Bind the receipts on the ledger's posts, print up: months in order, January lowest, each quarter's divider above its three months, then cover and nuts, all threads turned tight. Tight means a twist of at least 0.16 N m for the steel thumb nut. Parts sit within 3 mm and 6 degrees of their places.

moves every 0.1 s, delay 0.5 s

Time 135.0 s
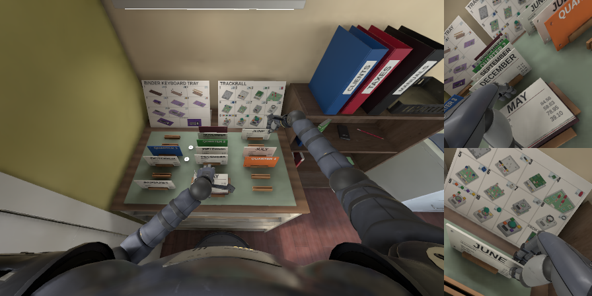C553 R568655396482598500502500600001t515537625i521554626m504553626r488551622l473553609e592599293 L487667323498600501494501400096t515519619i521387620m504387622r487387618l472392599e426628245 E500554

R500482500 L500482500
R500466500 L501467500
R500454499 L501455500501499500500
R497448499499500500500 L502451503504499500500
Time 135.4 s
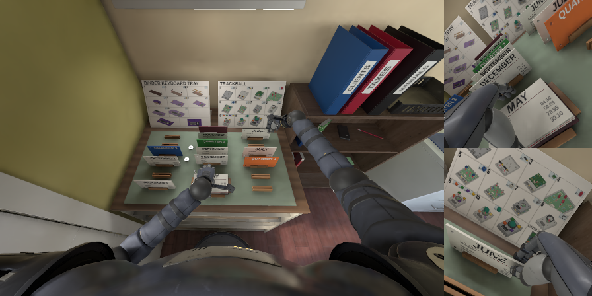C553 R568655396482598500502500600000t515540624i521554626m504555625r488548622l473550609e592599293 L487667323498600501494501400096t515519620i521387620m504387622r487386618l472390598e426628245 E500554

R491451496497500500500 L505455508507500500500e507499517
R475464490492500500500 L507468514512500500500e503499513
R461480484487500500500 L509480518517500499500
R452490481485500500500e481492518 L510487519518500499500
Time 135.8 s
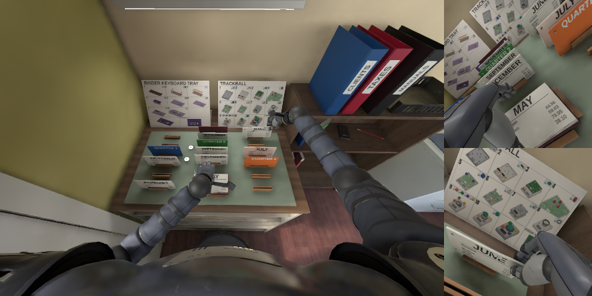C553 R568647395482598500502500600000t515540624i521554626m504555625r488548622l473550609e595598293 L487659323498600501494501400096t515519620i521387620m504386622r487386618l472390598e426628247 E500554

R450494480484500500500 L510489519519500499500
R451496479484500500500 L511489519519500499500
R452496479484500501500 L511490518519500499500
R453497480485499501500 L511490518519500499500
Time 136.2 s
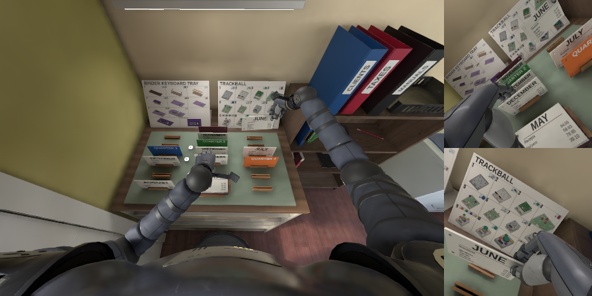C553 R563627393483598495502505600000t515540624i521554626m504555625r488548622l473550609e596592296 L489640327498599513495512401096t515519620i521387620m504386622r487386618l472390598e429628253 E500554

R456497482486499500500 L510490518518500499500e501500504
R466498486489500500500 L510490519519499498500e502499507
R478498491493500500500 L510491520519499499500e505500507
R491499495 L511491521519500499500
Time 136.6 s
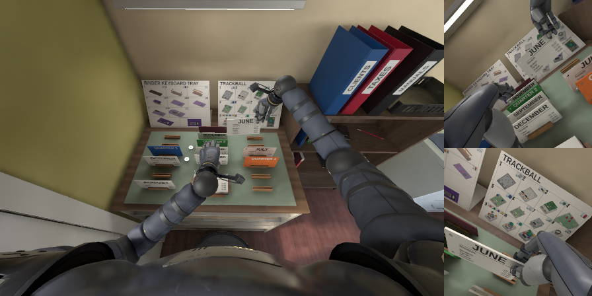C553 R542624383482595472502528596000t515540624i521554626m504555625r488548622l473550609e587589304 L494634337500592540496540408096t515519620i521387620m504386622r487386618l472390598e430628253 E500554

R499499499499500500500 L512491523518500499500
L511497528516500499500
R500500500 L508503533514500499500
L504507528508500499500
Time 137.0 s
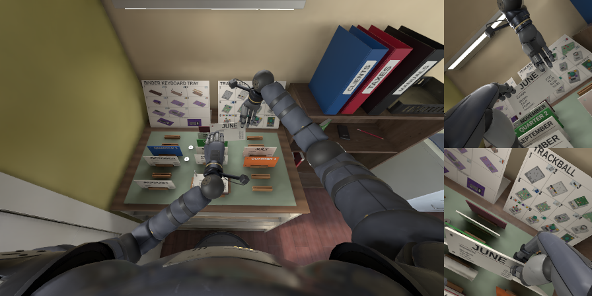C553 R523622375482587454502547588000t515540624i521554626m504555625r488548622l473550609e574587309 L499629346501577564498564423096t515519620i521387620m504386622r487386618l472390598e431628254 E500554

L501507519503500500500
L499504509501500500500
hold
L500500500
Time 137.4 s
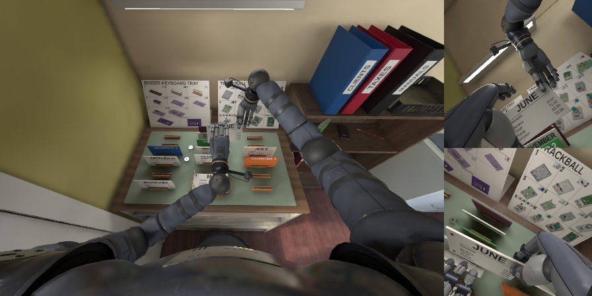C553 R521622374482585451502550587000t515540624i521554626m504555625r488548622l473550609e572587310 L504625357501557582499582443096t515519620i521387620m504386622r487386618l472390598e435628260 E500554

L500500500
Lt500496502i500504502m500505502r500504502l500504503
L500501503498500497500t500488505i500511506m500513504r500512504l500510507
L499503506497500495500i500511505
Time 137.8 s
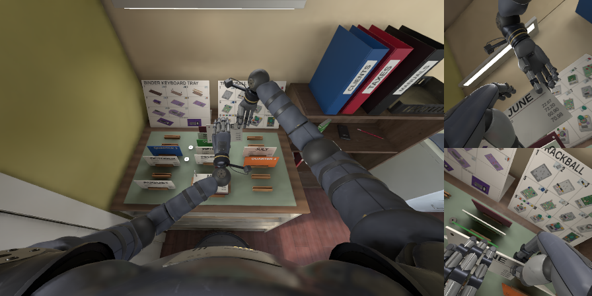C553 R521622373482585451502550587000t515540624i521554626m504555625r488548622l473550609e572587310 L505627366502550587499587450096t515519620i521387620m504386622r487386618l472390598e437626265 E500554

L499503505497500496500t500490503i500511503m500510502r500510502l500509505
L500502503498501497500t500492501i500508501m500506500r500506501l500506503
L500501502499501498500i500506500m500505500r500505500l500502501
L500500502499500499500t500509498i500502500m500505500r500505500l500501500
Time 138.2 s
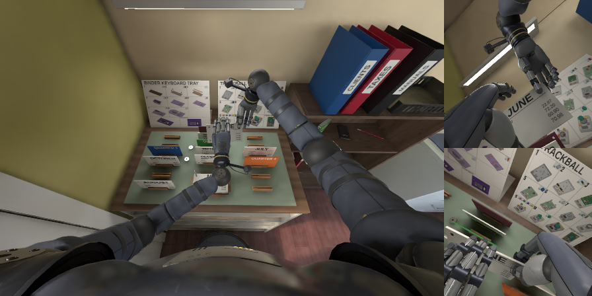C553 R521622374482585451502550587000t515540624i521554626m504555625r488548622l473550609e572587310 L505627367502550587499587450096t515518620i521388620m504387622r487387618l472390598e437626266 E500554

L500500501t500499500m500501500r500507500l500504502
Lt500495501i500501501r500505500
Lr500502500l500502501
Rt502515495 Li500501500l501501501
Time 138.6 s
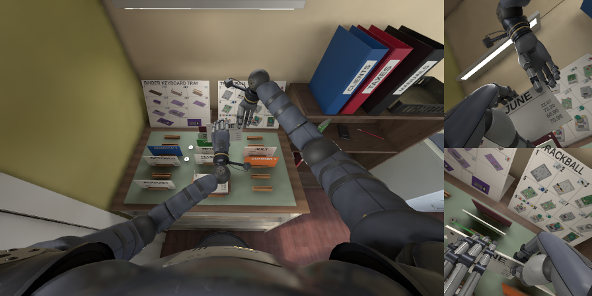C553 R521622374482585451502550587000t515540624i521554626m504555625r488548622l473550609e572587310 L505629369505553585504584447089t515505625i521402625m504401625r488400622l472402606e438626266 E500554

Rt502511497i500492497m500497499 Lr500501500
Rt501504499i500497499m500499500
R500500500t500499500i500501500m500501500r500501500l500501500
Rt500498500i499502500m500502500r500503500l500503500
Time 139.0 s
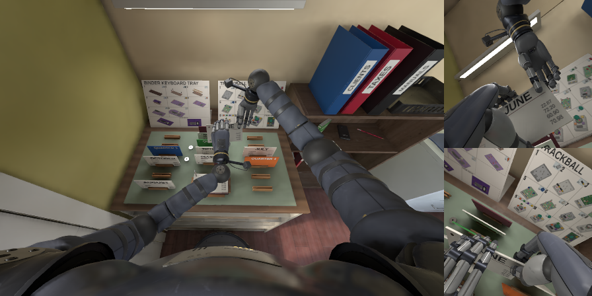C553 R521622374482585451502550587000t515540624i521554626m504555625r488548622l473550609e572587310 L505629369506554584505584446088t515507624i521404626m504404625r488406622l472405607e438626266 E500554

Rt500497500i499503500m500503500r500504500l500504500
Rt500496500i500504500m500504500r500505500l500505500
Rt500492500i500510500m500508500r500516501l500515500
Ri500508499m500506500r500513500l500512500
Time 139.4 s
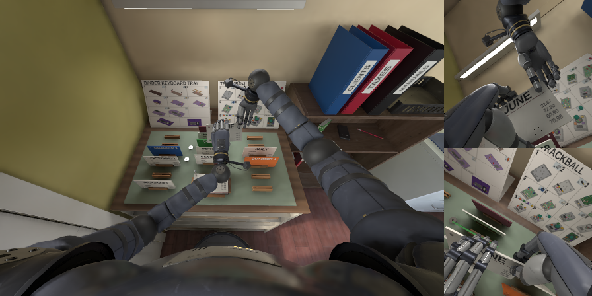C553 R521622374482585451502550587001t515539625i521554626m504556625r488548622l473550609e572587310 L505629369506554584505584446087t515506624i521404625m504404625r488405621l473407607e438626266 E500554

Ri500505499r500508499
Rr500502499l500503500
hold
hold
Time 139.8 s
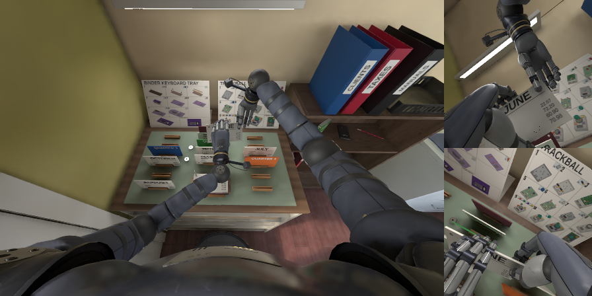C553 R521622374482585451502550587008t515535625i521558626m504559625r488553622l473555609e572587310 L505629369506554584505584446087t515506624i521404625m504404625r487405621l473407607e438626266 E500554

hold
R500499500
R500498501
R502492504
R504487507501500500500 L499500499
R513486505506500499500 L498501496497500500500
R522490500511500497500 L496502492494500500500e494500496
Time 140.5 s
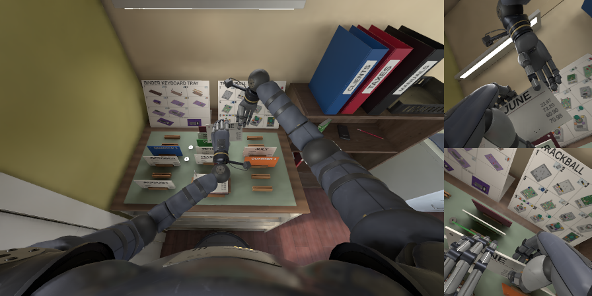C553 R521622374482585451502550587020t515530625i521565625m504565625r487565621l473567609e572587310 L505629369506554584505584446087t515506624i521404625m504404625r487405621l473407607e438626266 E500554

R528501492515500496500 L494503487489501500500
R529512485517499496500 L492505482485501501500
R529517481517499495500 L490506479483501501500
R528517481517499495500 L489507479482501501500
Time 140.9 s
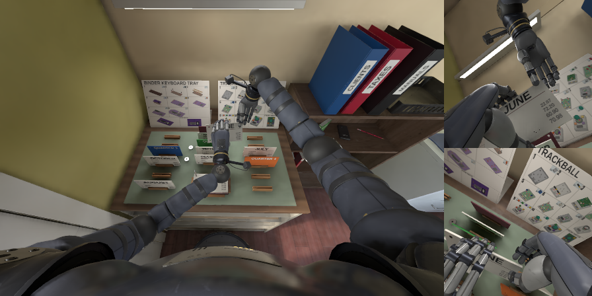C553 R522619375482586452502549587020t515530625i521565625m504565625r487565621l473567609e572585311 L505629369506554584505584446087t515506624i521404625m504404625r487405621l473407607e438626266 E500554

R527518482518499495500 L489507480481501501500
R528518482518499496500e538510460 L489508480481501500500
R528518482517499496500 L490508480482501500500
R526517483516499496500 L490508479482502501500e491498502
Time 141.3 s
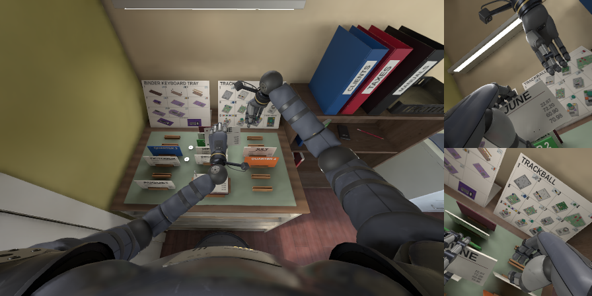C553 R533619373487595471503530595020t515530625i521565625m504565625r487565621l473567609e585591303 L502631364506567574504574433087t515506624i521403625m504404625r487405621l473407607e435627263 E500554

R519513487512499497500 L490507480481502501500t500497500e492497504
R512508492507500498500 L489507481481501501500e495498504
R505504497503500499500 L489509481482501501500
R501501499501500499500 L489510480482501500500t499497501
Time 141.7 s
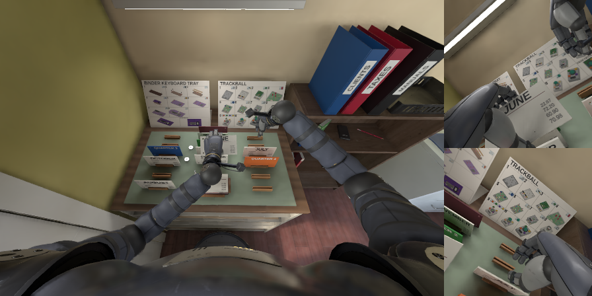C553 R546627366495600498503502600020t515530625i521565625m504565625r487565621l473567609e603598286 L497635354507585553502553415087t515506624i521403625m504404625r487405621l473407607e431627260 E500554

L490514477483501500500
L491518474486501501500
R500500500 L495517478491500501500
L498514485
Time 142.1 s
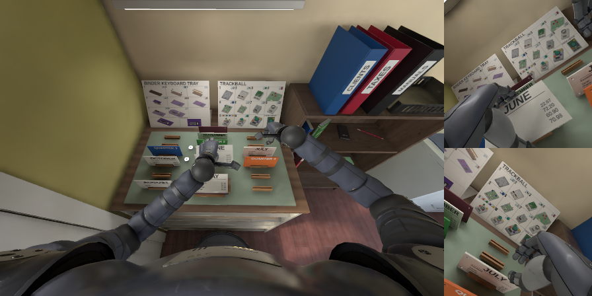C553 R554633362500599516502484599020t515530625i521565625m504565625r487565621l473567609e612599273 L493639344506596527499527404087t515505624i521403625m504404625r487405621l473407607e428626261 E500554

L500508493499500500500
L500502498
hold
hold
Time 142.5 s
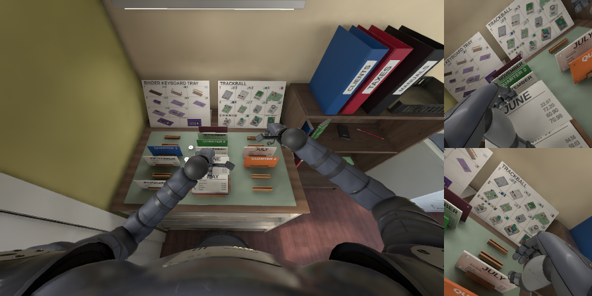C553 R555633361501598517502483598020t515530625i521565625m504565625r487565621l473567609e612599272 L488646332506600502497503400087t515506624i521403625m504404625r487405621l473407607e426626258 E500554

L499500490500500499500
L499500482499501498500
L500501485
L500502493
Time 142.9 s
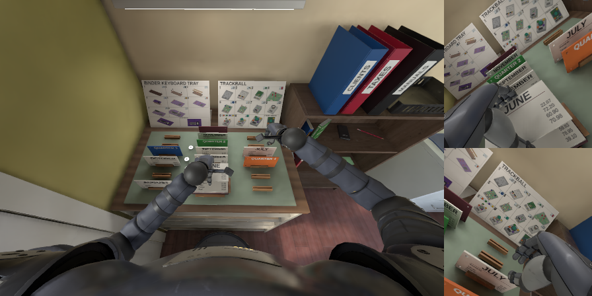C553 R555633361500598517502483598020t515530625i521565625m504565625r487565621l473567609e612599272 L488649328506600499497499400087t515506624i521403625m504404625r487405621l473407607e425627255 E500554

L500505498
L500507500
L500508500
L500508500
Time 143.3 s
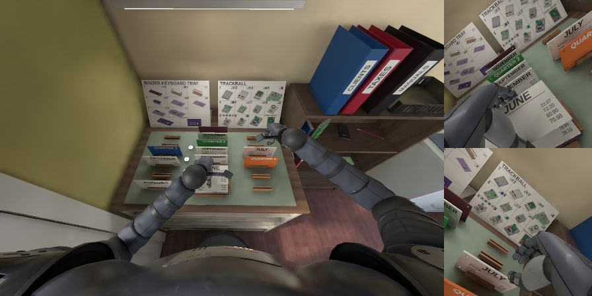C553 R555633361500598517502483598020t515530625i521565625m504565625r487565621l473567609e612599272 L488649324507600498497499400087t515506624i521403625m504404625r487405621l473407607e424627252 E500554

hold
hold
L500500500
hold
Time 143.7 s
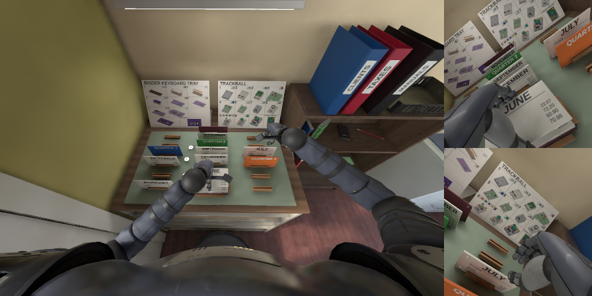C553 R555633361500598517502483598020t515530625i521565625m504565625r487565621l473567609e612599272 L488651322508600498497498400087t515506624i521403625m504404625r487405621l473407607e423627250 E500554

Rt500497500i500503500m500503500r500503500l500503500
Rt500488500i500511500m500511500r500511500l500511500 L500502500
Rt500480500i500519500m500519500r500518500l499519500 L500504500t500497500
Rt500475500i500524500m500524500r500524500l499521499 L500508500e496499500
Rt500473499i500526500m500521501r500522501l500520496 L500512500
